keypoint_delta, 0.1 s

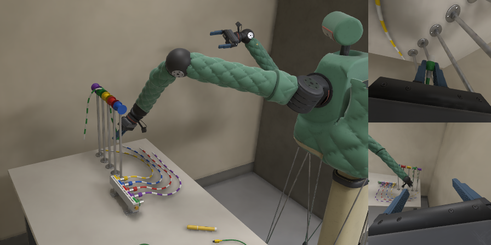R 213 472 2228, -91 7 -40, -39 -43 81, 110. L -306 918 1787, -61 77 -17, -31 -43 -85, 18. Camera 1855, 2 41 91, 100 -5 0

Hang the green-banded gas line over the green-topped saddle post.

R500500499500500501500500501 L495503499505508515493492485
